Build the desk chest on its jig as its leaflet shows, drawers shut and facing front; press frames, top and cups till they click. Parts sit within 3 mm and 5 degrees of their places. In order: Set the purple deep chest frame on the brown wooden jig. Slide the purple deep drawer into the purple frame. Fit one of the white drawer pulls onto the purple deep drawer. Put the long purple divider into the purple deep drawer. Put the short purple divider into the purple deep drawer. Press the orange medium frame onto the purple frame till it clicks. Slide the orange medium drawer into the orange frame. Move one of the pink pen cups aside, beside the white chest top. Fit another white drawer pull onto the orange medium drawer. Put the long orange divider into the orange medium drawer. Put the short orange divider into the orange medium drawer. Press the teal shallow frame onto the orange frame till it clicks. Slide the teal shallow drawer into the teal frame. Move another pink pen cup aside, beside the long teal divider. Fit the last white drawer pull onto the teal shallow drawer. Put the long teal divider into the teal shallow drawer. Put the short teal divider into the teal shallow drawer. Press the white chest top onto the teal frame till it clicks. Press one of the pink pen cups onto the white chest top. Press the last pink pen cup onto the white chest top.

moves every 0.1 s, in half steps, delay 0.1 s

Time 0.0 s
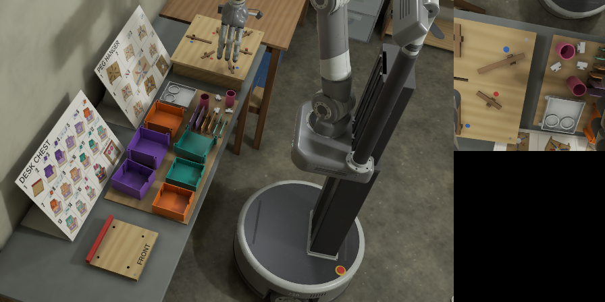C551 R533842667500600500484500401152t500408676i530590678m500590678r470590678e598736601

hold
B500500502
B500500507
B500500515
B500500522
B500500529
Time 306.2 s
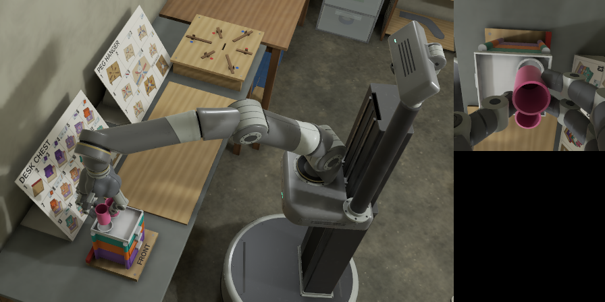C551 R441845467501600501404500528021t500478675i530521678m500522678r470595676e536769493

R502512501
hold
hold
hold
R501506503499500504500
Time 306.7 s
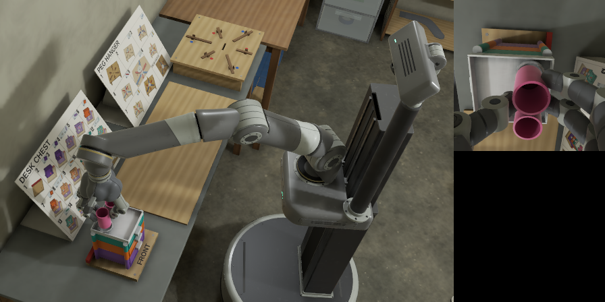C551 R441847467500600500404500528021t500478675i530521678m500522678r470595676e536768493

R503512503499500508500
R503514503
R501514503499500504500
R499516502
R502512501
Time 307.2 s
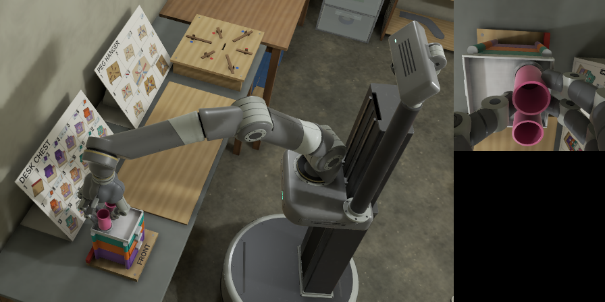C551 R442851468496600499404496528021t500478675i530521678m500522678r470595676e539765493

R501514498
R503518499
R503522499
R503522499
R501516498
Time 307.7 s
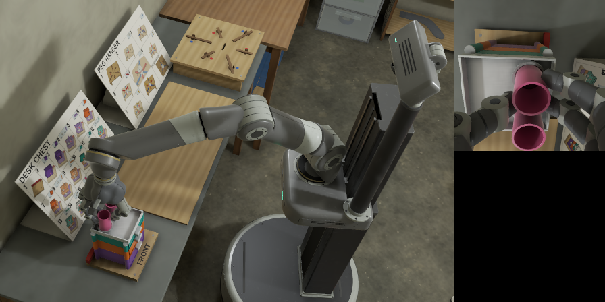C551 R442853468495600499404495528021t500478675i530521678m500522677r470595676e539765494

R500508500
R500504500
R498500499
hold
hold
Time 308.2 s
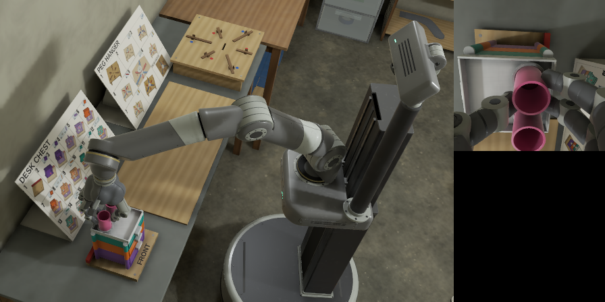C551 R442853468496600499404496528021t500478675i530521678m500522678r470595676e539765493

Rt500525489i500477490m500478491
R500500500t500509497i500492497m500492497
Rt500499500i500501500m500501500
Rt500498500i500502500m500502500
R500500500t500497500i500503500m500503500
Rt500496500i500503500m500503500
Rt500487500i500513500m500511500r500515492
Rt500477500i500520500m500519500r500517491
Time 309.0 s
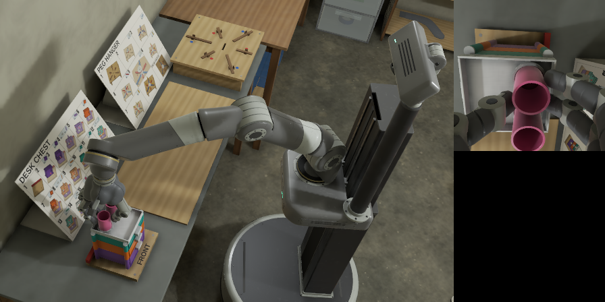C551 R442853468496600499404496528030t500473675i530526678m500526678r470595676e539765493

Rt500478500i500521500m500520500r500517490
Rt500485500m500514500r500516489
Rr500513490
Ri500502500
Rr500504497
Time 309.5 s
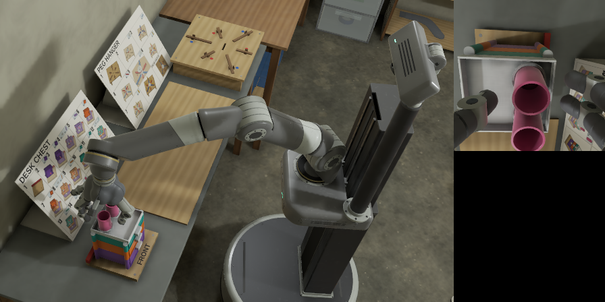C551 R442853468496600499404496528074t500450675i530548678m500548678r470622660e539765493

R500498500r500504496
Rr500503497
R500494500
R500486500
R500468500
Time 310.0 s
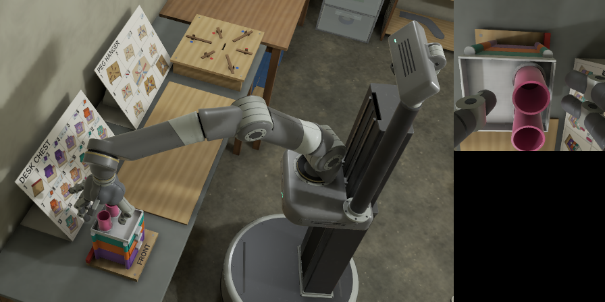C551 R442852468496600499404496528075t500450675i530548678m500548678r470624657e539765493

R502452501
R504440500
R509438499
R524446492
R544454487
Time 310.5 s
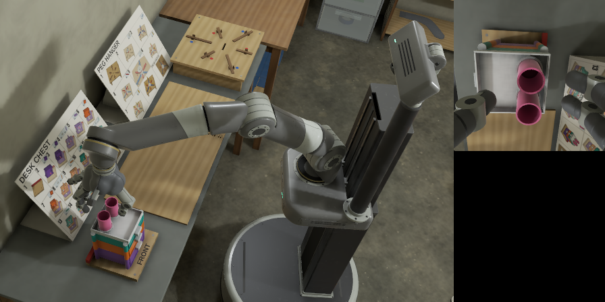C551 R443837468495600499404496528075t500450675i530548678m500548678r470624657e543761495

R567458481
R584460477
R587462476
R578466477
R558474484
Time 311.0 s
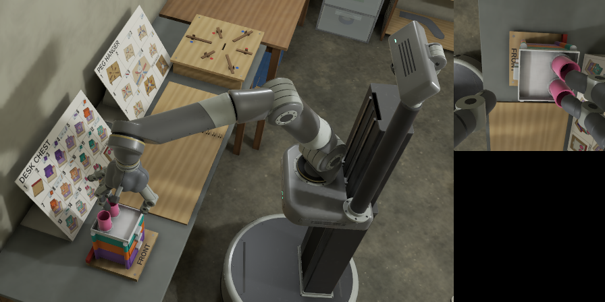C551 R464826462495600499404495528075t500450675i530548678m500548678r470624657e561747497

R538484491
R517494494
hold
R500500500
hold
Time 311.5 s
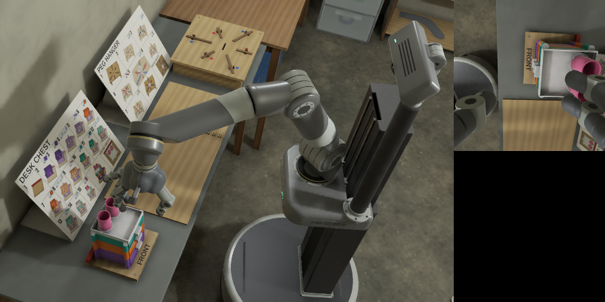C551 R471823459495600499404496528075t500449675i530548678m500548678r470624657e565745498

hold
hold
hold
hold
hold
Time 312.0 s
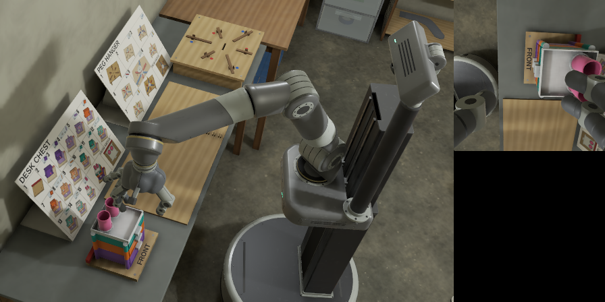C551 R471823460496600499404496528075t500449675i530548678m500548678r470624657e565745498

hold
hold
hold
hold
hold
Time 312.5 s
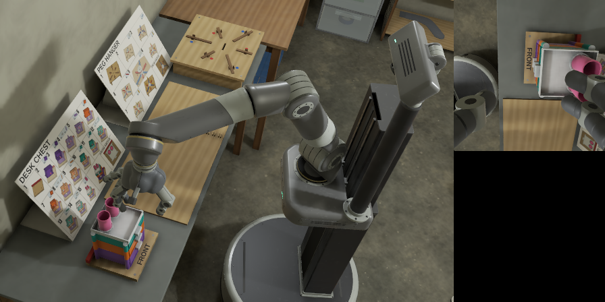C551 R471823460496600499404496528075t500449675i530548678m500548678r470624657e565745498

done
